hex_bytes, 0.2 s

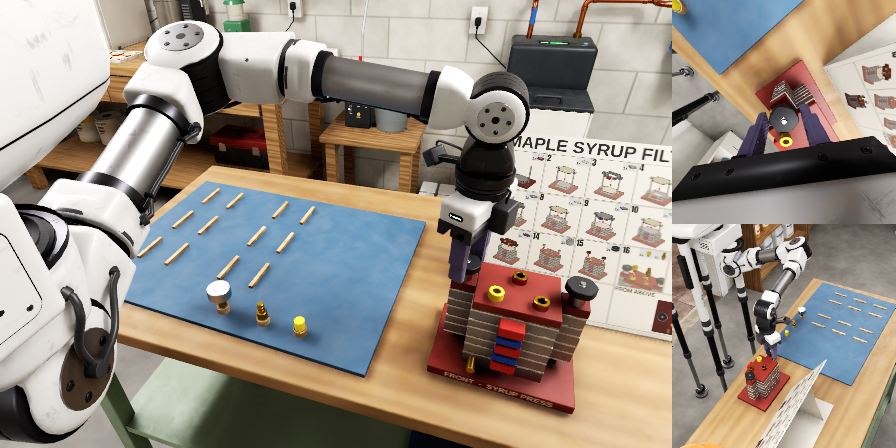R 171 398 471, 0 100 1, 69 -1 72, 45. Base. Camera 567, -2 57 82, 100 3 0

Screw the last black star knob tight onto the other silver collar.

8008008007FF80080FC92800800800
